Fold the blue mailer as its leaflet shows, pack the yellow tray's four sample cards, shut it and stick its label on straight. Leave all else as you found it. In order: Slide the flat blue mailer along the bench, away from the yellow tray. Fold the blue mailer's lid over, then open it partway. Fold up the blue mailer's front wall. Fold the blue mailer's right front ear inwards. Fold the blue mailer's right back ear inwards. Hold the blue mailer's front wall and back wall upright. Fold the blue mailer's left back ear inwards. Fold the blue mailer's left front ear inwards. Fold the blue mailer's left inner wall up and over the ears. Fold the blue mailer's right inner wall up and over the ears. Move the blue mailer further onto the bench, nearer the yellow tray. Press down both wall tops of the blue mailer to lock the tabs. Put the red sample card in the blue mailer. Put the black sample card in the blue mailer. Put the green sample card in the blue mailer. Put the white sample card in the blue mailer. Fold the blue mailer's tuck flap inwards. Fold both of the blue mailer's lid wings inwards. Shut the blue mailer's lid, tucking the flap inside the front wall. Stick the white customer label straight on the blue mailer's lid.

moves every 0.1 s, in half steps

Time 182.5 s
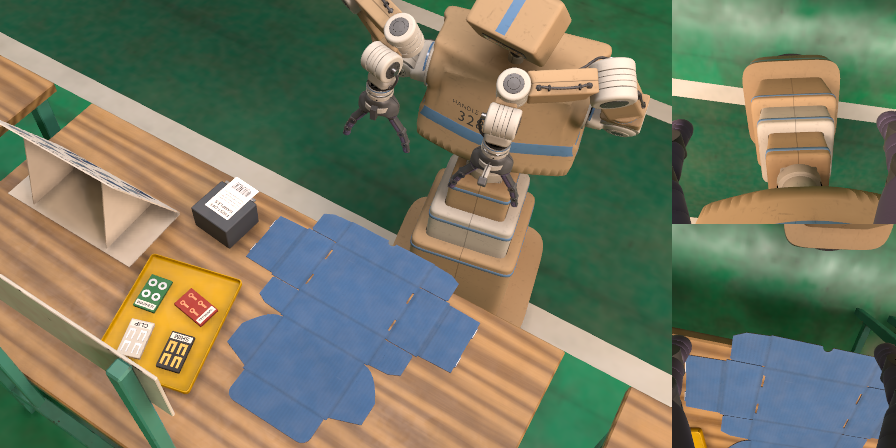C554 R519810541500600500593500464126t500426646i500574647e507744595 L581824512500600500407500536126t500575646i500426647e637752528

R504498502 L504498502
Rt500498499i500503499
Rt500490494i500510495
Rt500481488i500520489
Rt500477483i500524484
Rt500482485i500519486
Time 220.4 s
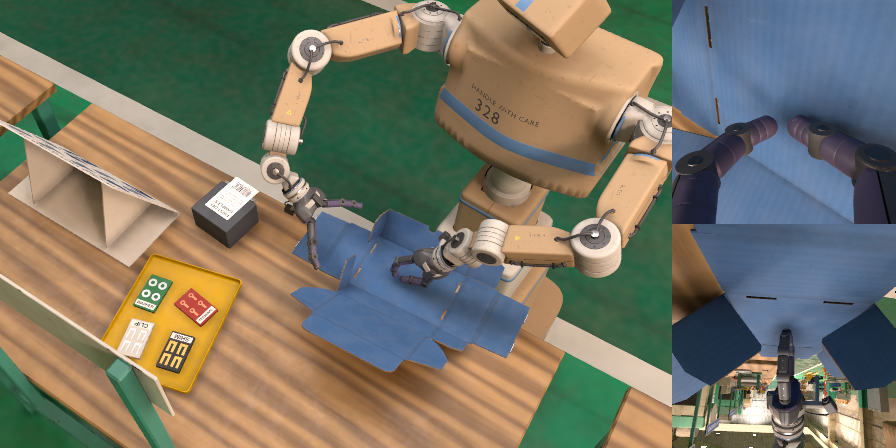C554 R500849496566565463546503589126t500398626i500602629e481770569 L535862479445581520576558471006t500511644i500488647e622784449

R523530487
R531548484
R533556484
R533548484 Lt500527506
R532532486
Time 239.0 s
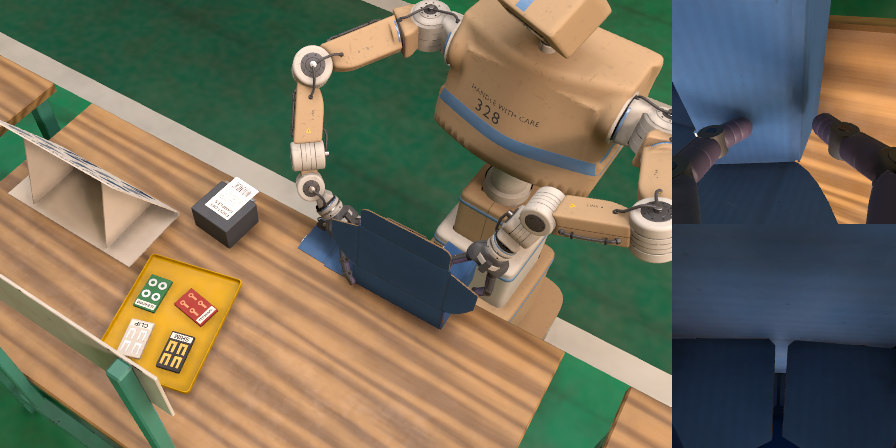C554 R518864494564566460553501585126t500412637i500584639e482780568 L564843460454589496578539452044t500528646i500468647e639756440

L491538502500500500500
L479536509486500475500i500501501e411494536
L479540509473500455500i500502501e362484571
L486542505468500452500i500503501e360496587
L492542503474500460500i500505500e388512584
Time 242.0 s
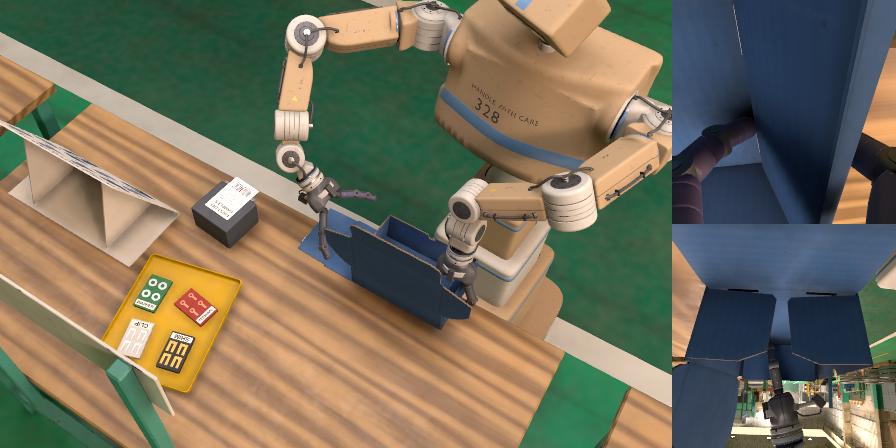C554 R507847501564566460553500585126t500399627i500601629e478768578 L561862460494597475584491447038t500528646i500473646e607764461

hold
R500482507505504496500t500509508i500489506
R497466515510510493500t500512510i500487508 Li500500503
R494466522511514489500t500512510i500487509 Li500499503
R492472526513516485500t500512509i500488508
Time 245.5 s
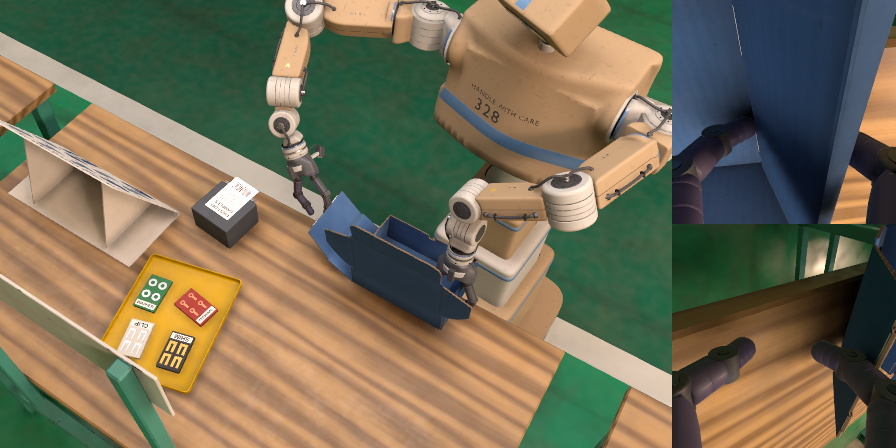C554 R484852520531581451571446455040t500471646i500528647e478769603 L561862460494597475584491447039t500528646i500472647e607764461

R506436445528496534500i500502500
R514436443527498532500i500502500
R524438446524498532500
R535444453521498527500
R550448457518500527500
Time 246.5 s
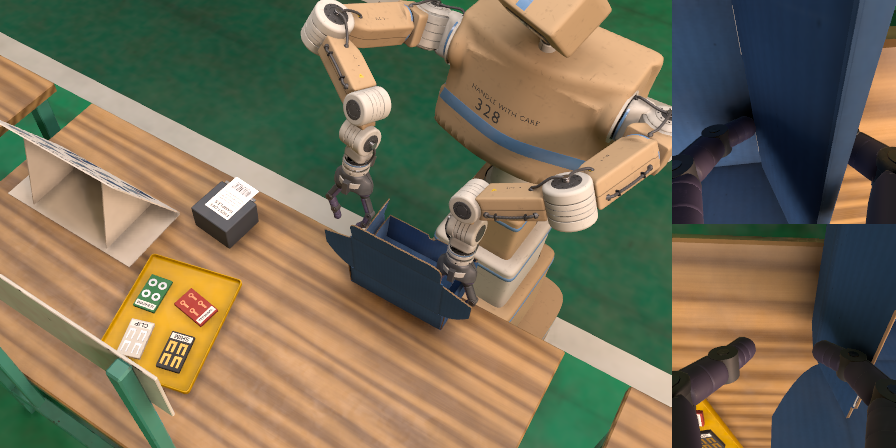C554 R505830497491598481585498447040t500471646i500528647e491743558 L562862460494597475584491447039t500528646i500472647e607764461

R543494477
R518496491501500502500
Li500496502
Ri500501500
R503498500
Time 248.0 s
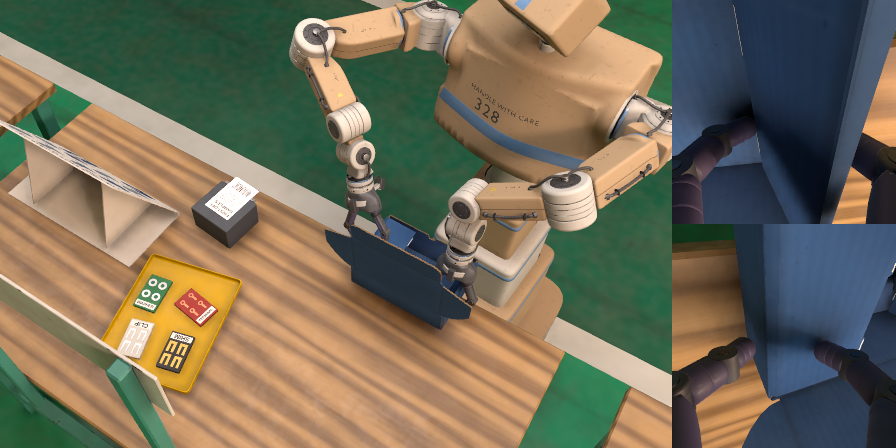C554 R516846489514590459579465450041t500471646i500529646e483761565 L561862460494597474585491447039t500528646i500473646e607764461

R519546483531500547500
R513546487529500548500i500499500
R505546494525500539500 Li500495503
R492548503521500527500t500502499i500497499
R486542508517500515500t500506498i500492498 Li500496503
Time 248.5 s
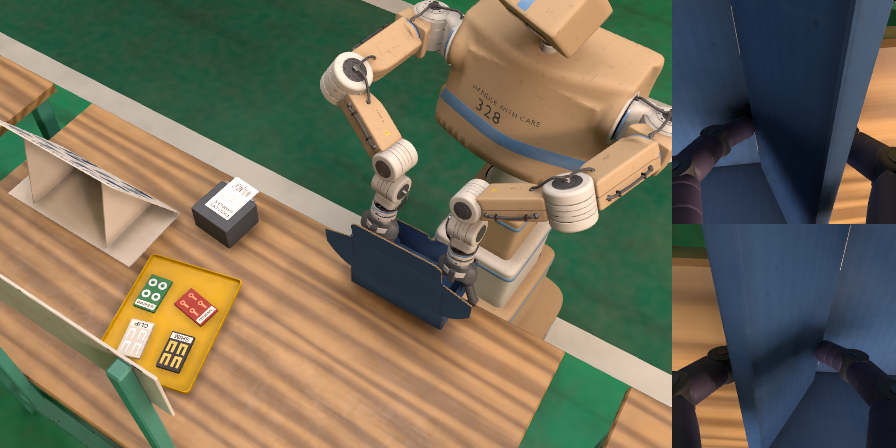C554 R516859488483597480584504447041t500472646i500529646e501761539 L562862460494597475584491447040t500528646i500472646e607764461

R490524507t500506498i500491498
Rt500505499
R500498503t500496501i500502501
R501498502501500502500i500504502
Ri500504502
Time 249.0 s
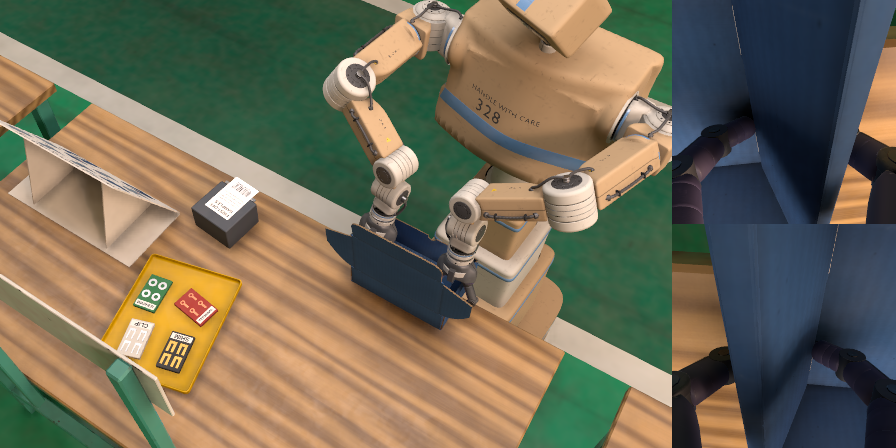C554 R515861489482597483584507447039t500472645i500528647e503763537 L562862460494597475584491447039t500528646i500472647e607764461

Ri500502501
hold
Rt500504501i500499500 Lt500495500i500498502
R500498500 L509506495500500500500i500500501
Rt500505500i500498499 L510500493501500502500t500495500i500500501
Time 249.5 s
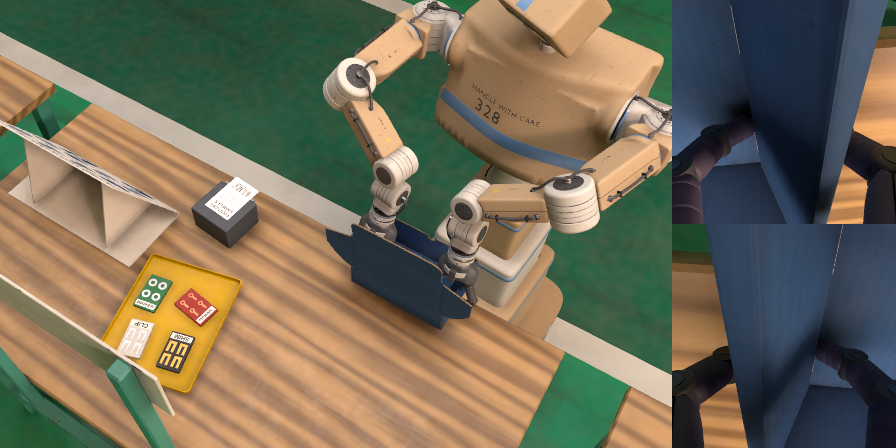C554 R515862489482597483584507447038t500475646i500530647e503763537 L562862459493597476584493447036t500524646i500471647e607764460

Rt500506500 L508498494501500502500t500495500i500501500
R501498502t500506500 L506498495t500495500
Rt500505500i500499500 Lt500495500
R501496504t500506500 L504498502500500500500t500495500i500502499
R501496504498500497500t500506500i500499500 L504498502501500502500t500495500
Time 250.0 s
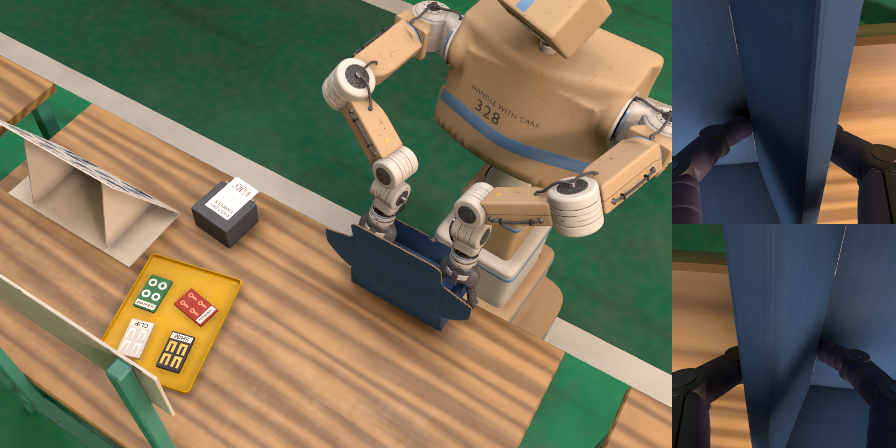C554 R515861489482597483584507447031t500483646i500531647e503763537 L563862458492597476584494447030t500517646i500470647e609764459

R500496503496500495500t500506500 L504498502504500505500t500499499
R500496503494500492500t500505498i500490498 L503496500505500509500t500491496i500518495
R501496502493500490500t500514493i500474492 L504496499506500511500t500481491i500532488
R501496504493500488500t500522488i500461484 L506494498507500512500t500474487i500539483
R502494503492500486500t500525486i500466485 L504494502510500513500t500478488i500525489
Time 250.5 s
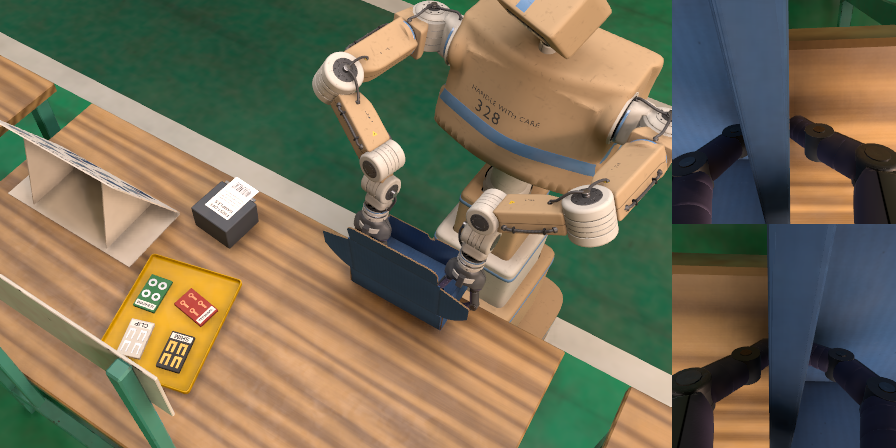C554 R514861489490597478584496446009t500490644i500515643e497764542 L564861458484597481585503447003t500509643i500489641e614763453

Rt500527485i500472487 Lt500476487i500519492
R506496498t500525487i500480491 L499496506504502505500t500475487i500519492
Lt500476487i500520491
Ri500478490 Li500522490
R509494498i500477489 L495494506
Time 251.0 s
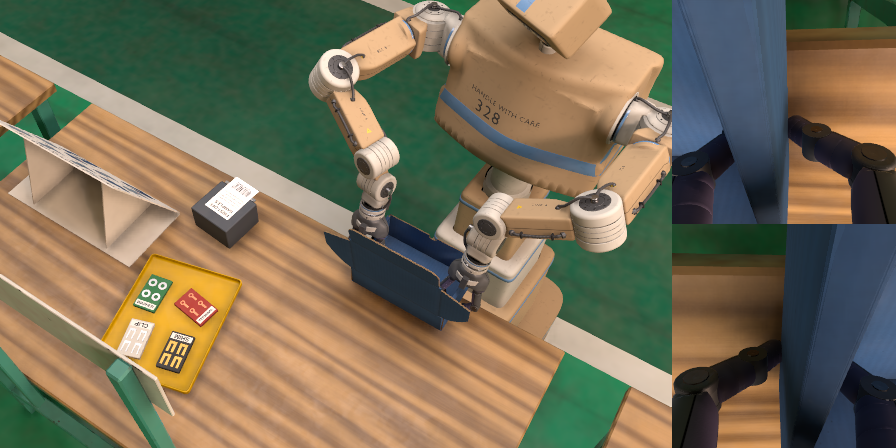C554 R513861490492597477584494446003t500493644i500513643e495764545 L564861457482597483584506447003t500508644i500488643e618764450

R507480500e505486496 L499480506500500500500
R506466498500500500500 L501466502
R510464493500504500500 L506466488500502500500
R515472481500506500500 L508474471500506500500
R524480462500510500500 L508480448500510500500
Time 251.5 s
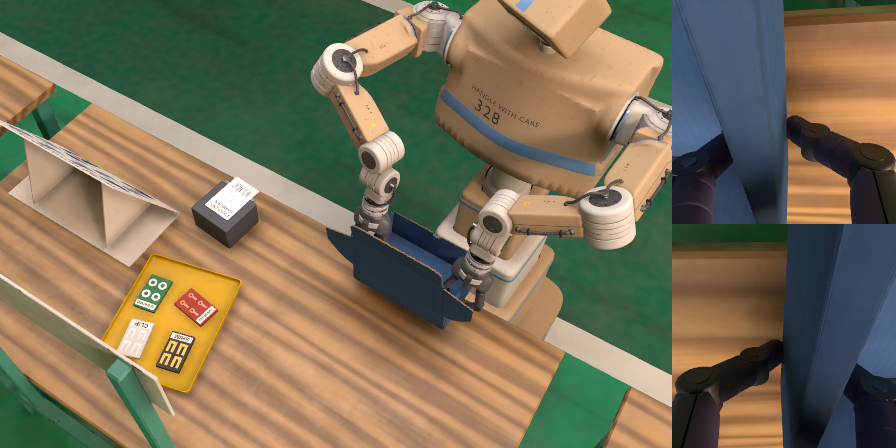C554 R515854487491597477582494444003t500494644i500514644e496759544 L565855453482597483583506444003t500507644i500488643e620759449

R529484452500512500500 L508484435501512502500e529488482
R524490469500508500500 L507490457501508502500
hold
R504496502 L498496504
hold
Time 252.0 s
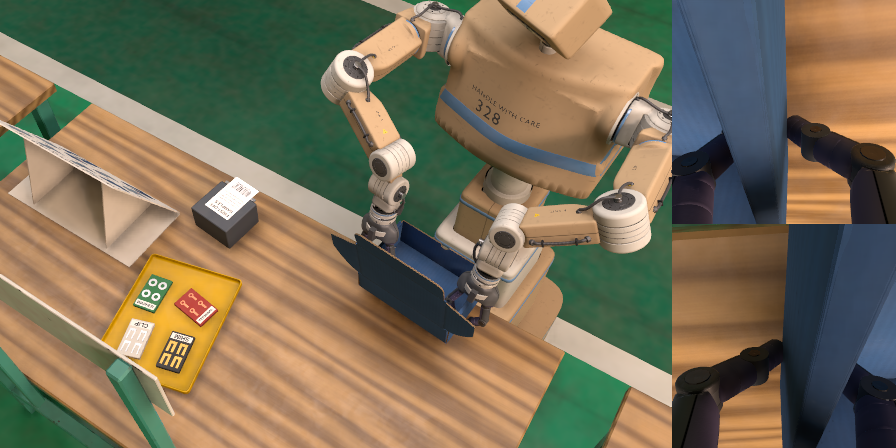C554 R518853481490597478580494440003t500494644i500514644e502759539 L566853445481597485580506440003t500507644i500488643e625757446

hold
B503497502
B510491507
B517485511
B522480515
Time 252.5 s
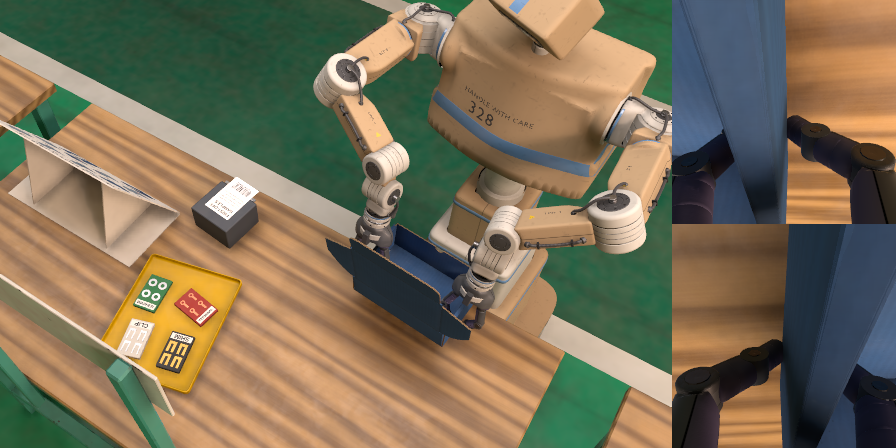C554 R513853478490597477581494442003t500494644i500514644e497759536 L562854442481597484582507442003t500507644i500488643e622758446

B528474520
B533470523
B537467525
B540465527
B541464527
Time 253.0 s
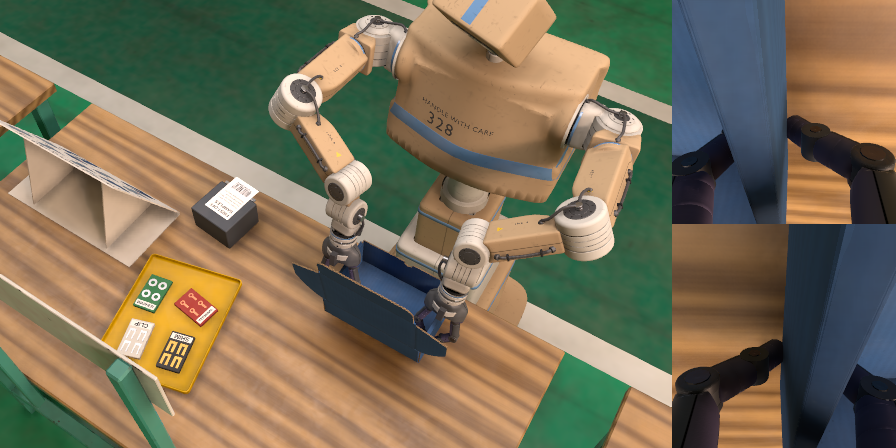C554 R495853463493597477586494449003t500494644i500514644e475759520 L547854433483597483587506450003t500507644i500488643e608758442

B541464527
Lt500477486i500522490 B539465527
B538466526
B534469523
B530474520
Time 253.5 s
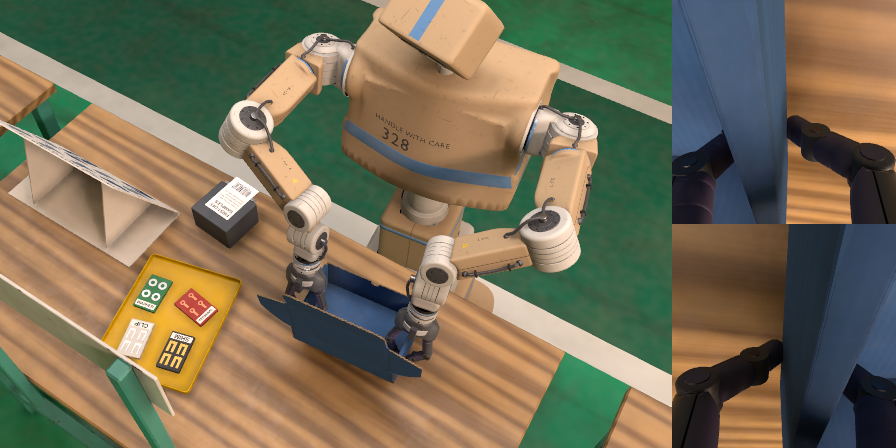C554 R477853447495597476590494458003t500494644i500514644e452759501 L532854422485597481591506459003t500507644i500488643e592757436

B523480516
B517484512
B510490507
hold
hold
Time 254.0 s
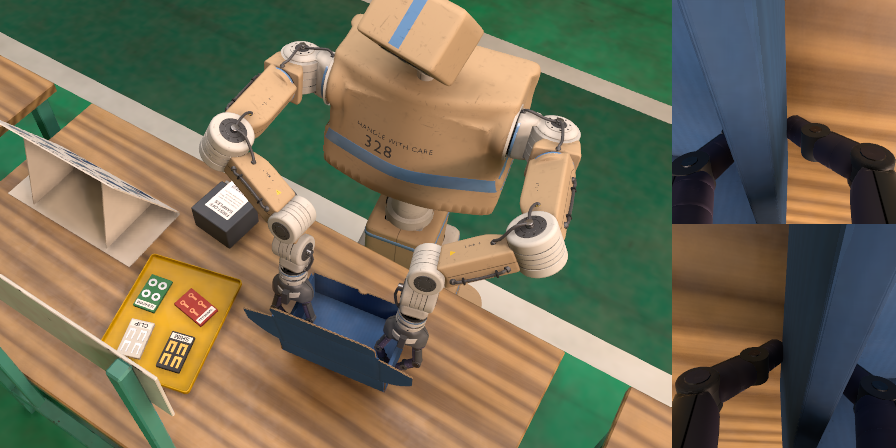C554 R473853441496597476592494461003t500494644i500514644e443759493 L528853418485597480592506461003t500507644i500488643e586757433

R506502501500500503500 L498500504497500500500
R508522501499500518500t500518489i500482492 L492520506486502488500t500481489i500516494
R510540500496500534500t500516491i500486495 L487538510473502478500t500484491i500512496
R510534500486498531500t500514492i500490496 L489532511466502486500t500485492i500509497
R511520504475496527500t500513493i500492498 L493520513462504499500t500486493i500506499
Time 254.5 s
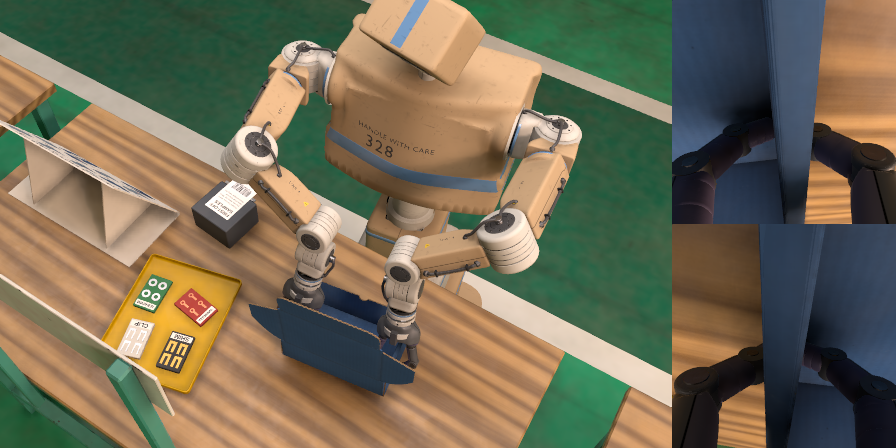C554 R473860441476592470591510461004t500492645i500513643e454763488 L528860418495592462591489461004t500509645i500488643e574761438

R510508507461494525500t500513493i500495499 L498508514454506513500t500486493i500503500
R510504510451492522500i500496499 L498504514450506521500t500487493i500502500
R510502507459494516500t500512494i500497500 L497500512459506519500
R510500503473496511500 L496500511474504512500i500502499e467522523
R508500501486498505500i500498499 L493500508488502507500t500488494i500502500
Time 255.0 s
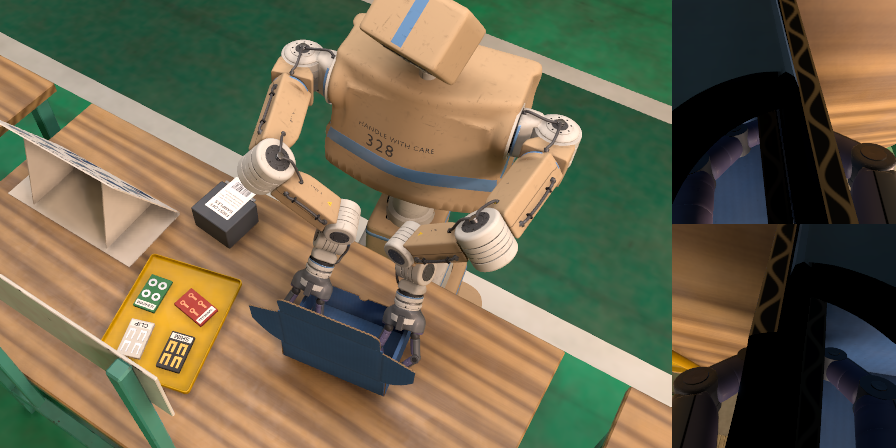C554 R473861442465574442591513461005t500492645i500513644e462770486 L528861419482573434591487461005t500509645i500487644e566768442

R508502501494498502500 L492502506i500501500
R507506500i500498499 L494504505
R507508500t500512494i500498500 L494506505
R507510500i500499500 L494510505
R507512500e509512498 L494512505
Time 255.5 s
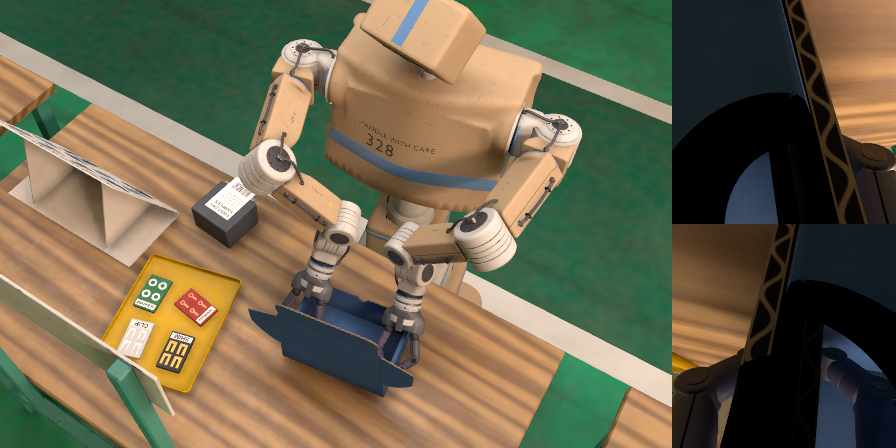C554 R473862442465574443591513461006t500492645i500514644e462771486 L528862419483574435591487461006t500509645i500487645e565768442

R507516500e510514497 L494514505
R507518500t500510495i500492496e512518499 L494516502e502528499
Lt500490496i500508496e505526496
hold
R504516499 Li500507497
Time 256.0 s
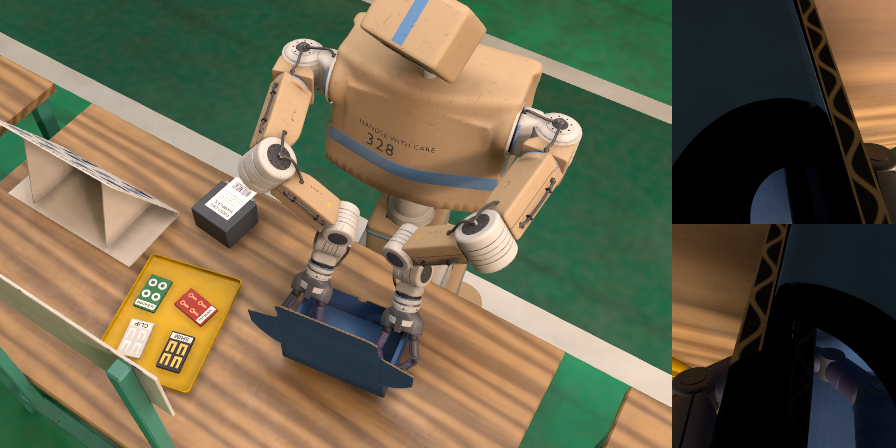C554 R474862442466575444591513461005t500490645i500512643e462770486 L528863419484574435591486462005t500510645i500489643e566770442

Ri500495498 L495512504
Li500505498
hold
hold
Rt500511496 Lt500489495
R507512500t500505498i500498499 L500508503t500495498i500502499
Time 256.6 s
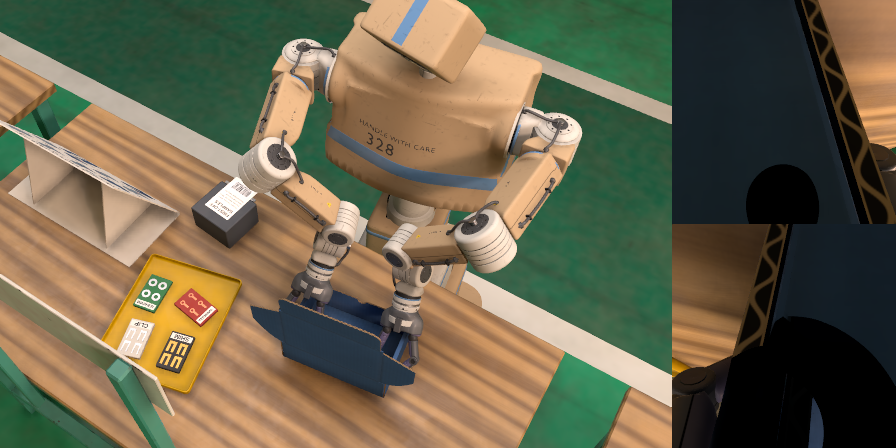C554 R473862441466575444591513461005t500490645i500512643e462770486 L528863419484574435591486462005t500511646i500490643e565770442

R508508501t500499500i500501500 L501502504496504505500t500501500i500499500
R510500503490500503500t500498500i500503500 L504494505t500502500i500498500
R508488504491502502500t500497499i500505500 L506480505496504505500t500504500i500495500
R508466507492502496500t500486500i500513502 L508452507503502513500t500510500i500491502
R506442511493500488500t500474500i500526503 L509424508511502517500t500510500
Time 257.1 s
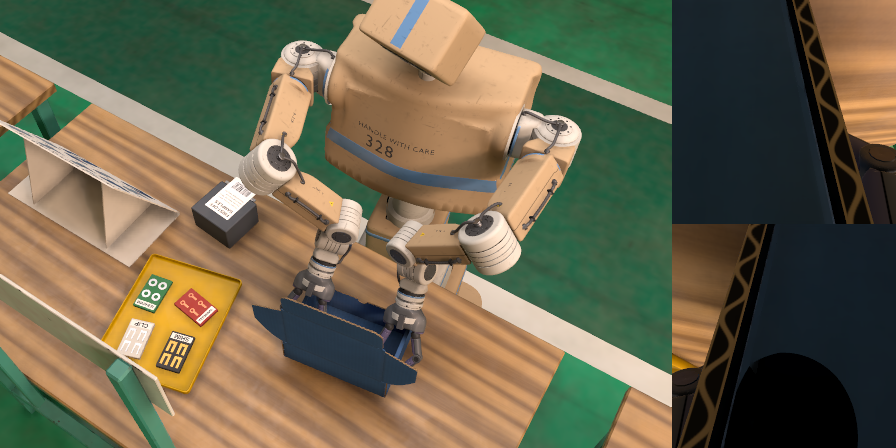C554 R475859442467574442591510460018t500483645i500517643e462769486 L528858419480574436591491460016t500517646i500485644e569766440

R501422514498500484500t500472500i500526503 L514410512522500509500t500506500i500494502
R497412520507500482500t500483500i500517502e444422526 L521404514530500500500i500497502e584406481
R488418524522500483500i500508500e434420538 L530408510528502494500i500498501
R476432531537500482500i500503500e424434549 L538416501520506493500
R452458532545500480500e414462556 L541428491510516497500i500499500
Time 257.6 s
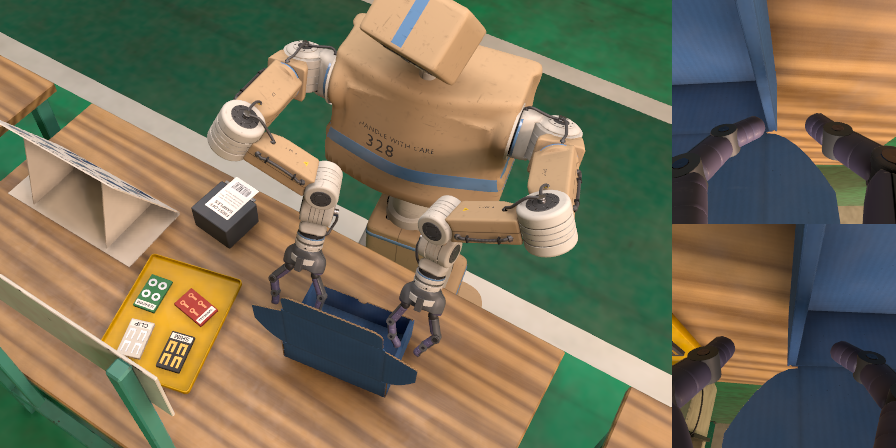C554 R473840447479586453592500460069t500457646i500542647e446750494 L535835421478585453591500458028t500523646i500478646e589744436

R425482530545500480500e416486557 L545434486502528503500
R410494531532500483500 L549438482498544507500
R407496534517502489500 L553444480496554508500
R404500536508508497500 L557450479496566511500
R406502532503514500500 L557456479493572513500
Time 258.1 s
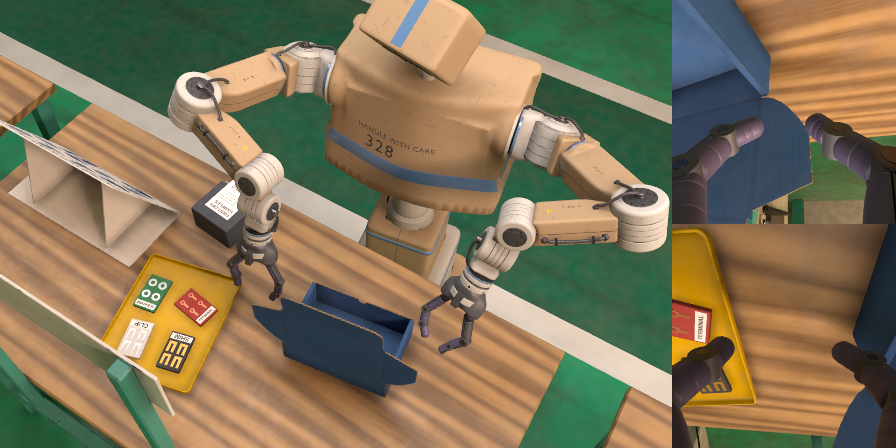C554 R450838456490597476591499458069t500456646i500542647e425749510 L547819416455583467565504424029t500523646i500478646e631744438

R402506530501520502500 L554466476491576517500
R398508528501524502500e464508545 L552474475489578519500
R398510525500528500500e471508540 L547480476488576517500
R404510523498530501500 L544484479488572517500
R442506517500518503500 L527492489491546512500
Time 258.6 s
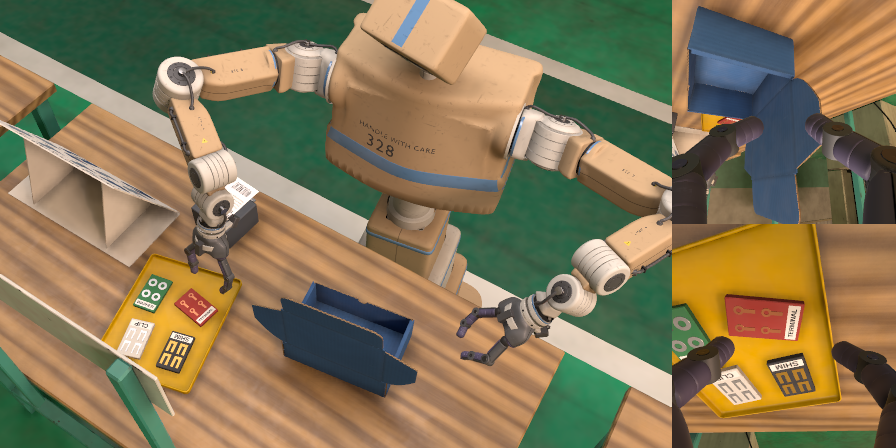C554 R423840463485597479579499439069t500456646i500542647e415751523 L560813410431572500501501400029t500523646i500478646e652756447

R479500509501506502500 L509496498
hold
hold
hold
hold
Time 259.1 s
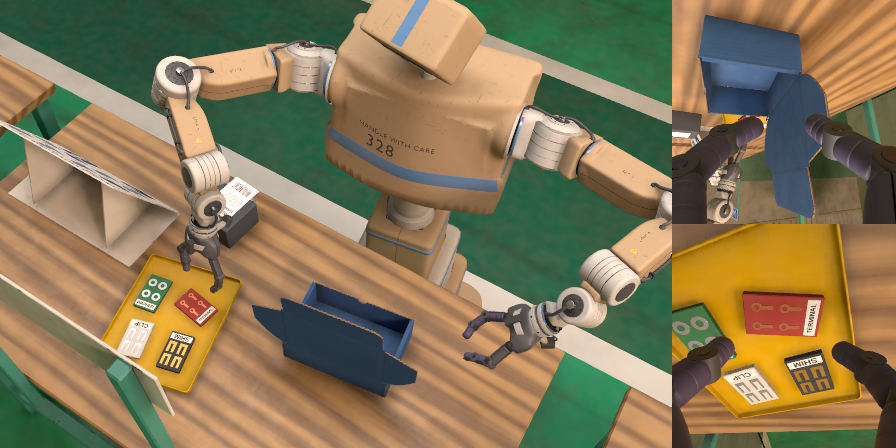C554 R420841464484597480577500437069t500456646i500542647e415752524 L562812410429571504494499400029t500523646i500478646e652756447

R498498501 L498498504
L497498502
L497498502
L500498503
hold
R500498503
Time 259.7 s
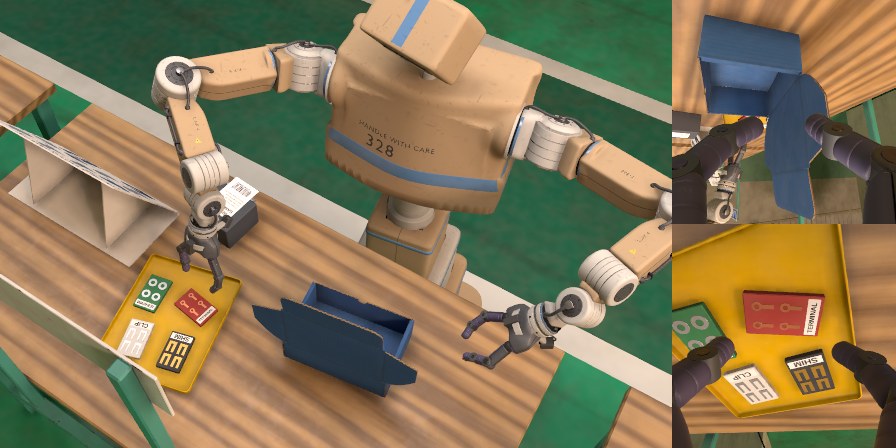C554 R420841464484597480577500437069t500456646i500542647e415752524 L561812410429571504494499400029t500523646i500478646e652756447

R496512495t500488500i500512500
R489534486t500482500i500518500
R485550481i500516500
R487552483
R489550486
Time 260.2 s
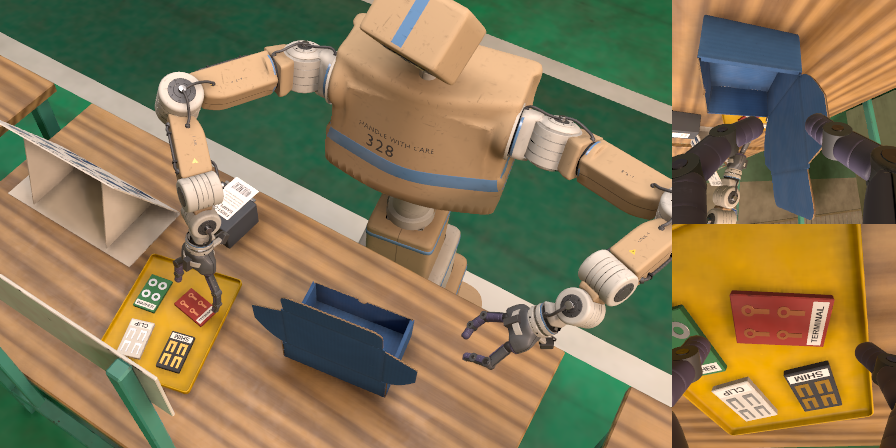C554 R417852459484597481577500436105t500439646i500560647e416758520 L561813410429571504494499400029t500523646i500478646e652756447

R493546490
R494542495
R496540498
R498530501
R500514503
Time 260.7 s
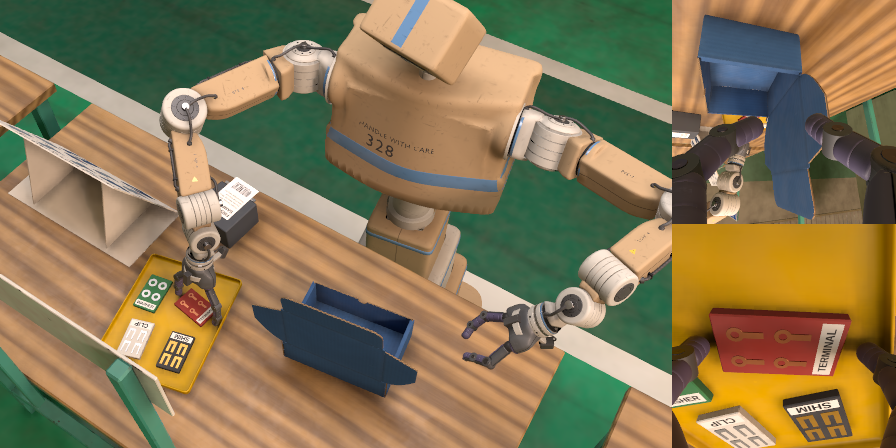C554 R416862458484597480577500437105t500439646i500561647e417765516 L561812410429571504494499400029t500523646i500478646e652756447

hold
hold
hold
Rt500512500i500488500
hold
Rt500505500i500499500
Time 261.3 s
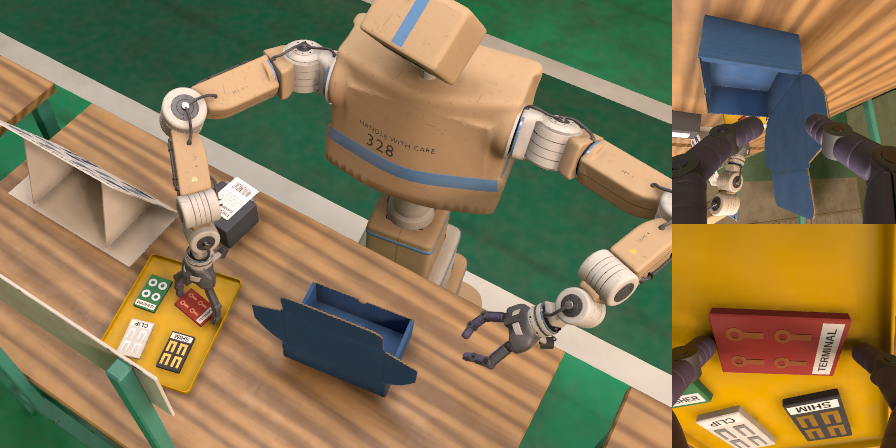C554 R416862458484597480577500437093t500445646i500555646e417765517 L561813410429571504494499400029t500523646i500478646e652756447

Rt500504500i500494501
Rt500508500i500487501
Rt500511501i500483501
Rt500510500i500483500
Rt500511500i500482500
Ri500481500
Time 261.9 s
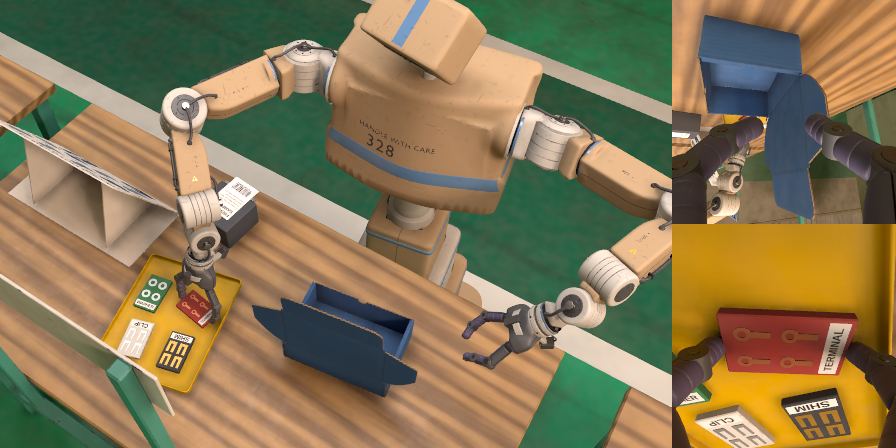C554 R416862457484597480577500437085t500450646i500552647e417765517 L561813410429571504494499400029t500523646i500478646e652756447

hold
hold
R500474507e503482498
R506446508e501462504
R523434507500496500500
R543440507500490500500
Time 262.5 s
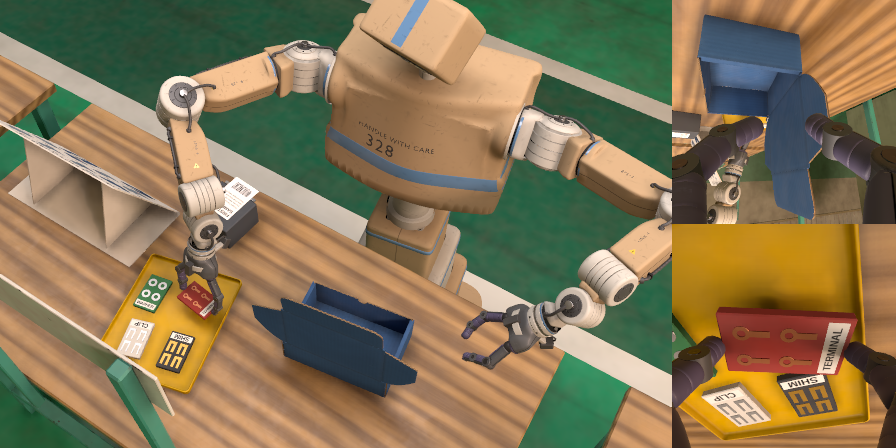C554 R420852458484597479579500438085t500450646i500551647e416759518 L561812410429571504494499400029t500523646i500478646e652756447

R571446503500482500500
R594448498500476500500
R606456494500474500500e535468463
R613462489502476499500
R612472482502480499500
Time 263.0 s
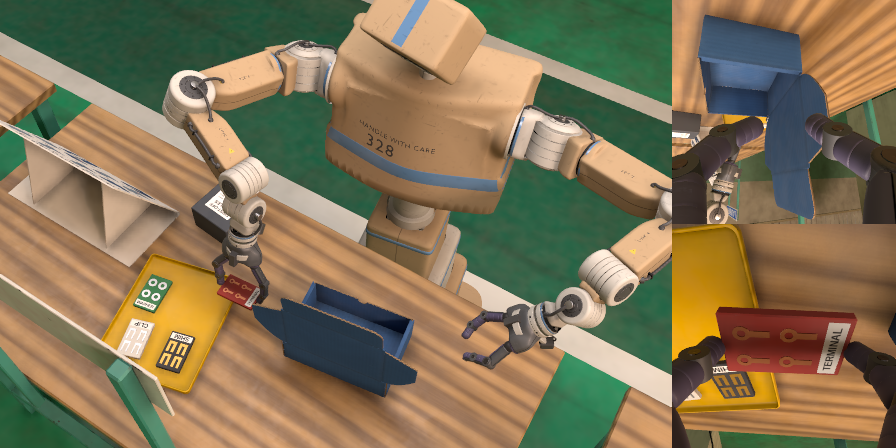C554 R446840456489597476590500456085t500450646i500551647e423751512 L561812410429571504494499400029t500523646i500478646e652756447

R609482477500486500500
R608490467500492500500
R607494458e586500434
R604496455e593498441
R600498456
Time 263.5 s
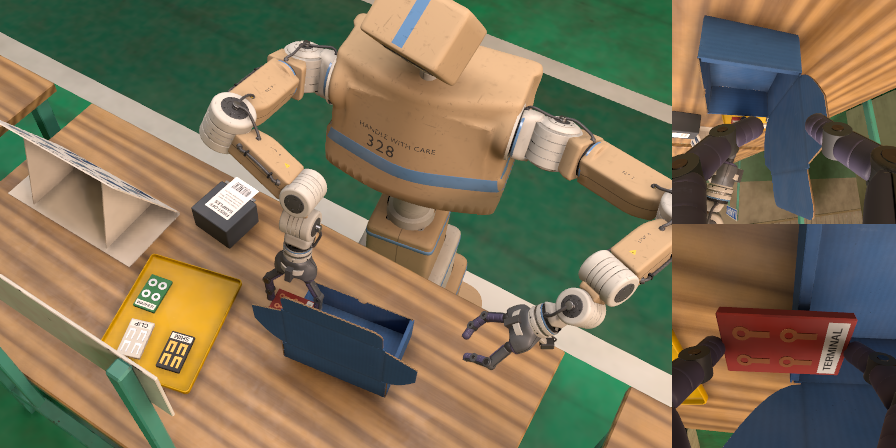C554 R475839445489597477592501461085t500450646i500551647e444749496 L561813410429571504494499400029t500523646i500478646e652756447

R589504459499500498500
R580512463
R564532471
R547548479
R527554489
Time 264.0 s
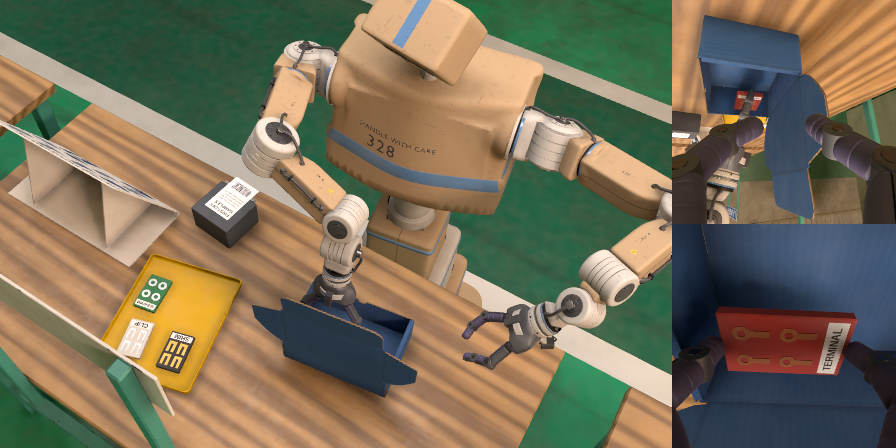C554 R494848436490597477592500461085t500450646i500551647e464756487 L561813410429571504494499400029t500523646i500478646e652756447

R510548497
R501544502
R501544504
R502544503
R501540502
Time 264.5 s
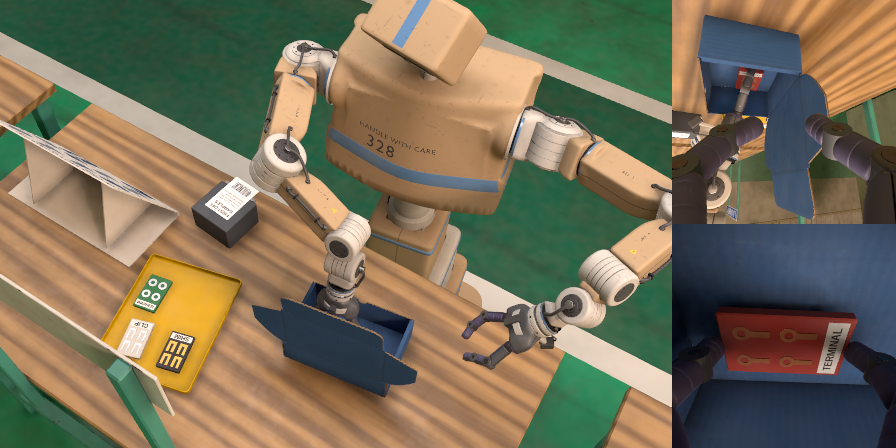C554 R495861436490597476592500461085t500450646i500551647e467766485 L561813410429571504494499400029t500523646i500478646e652756447

R500524503
hold
R498500504
hold
Rt500509500i500487500
Rt500503500i500496500
R498496504t500499500i500501500
R498490504t500497500i500503500e506492498
